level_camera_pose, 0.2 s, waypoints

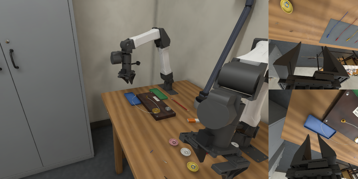R -27 405 966, -1 100 -3, 90 -1 -44, 26. L 213 366 283, -22 96 -19, 40 -9 -91, 75. Camera 510, 0 43 90, 100 -1 0
R493601492499600497590499456026 L553591321478596481540491409075

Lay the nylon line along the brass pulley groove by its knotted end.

R494601492501600498590498457026 L553591321478596481541491409075
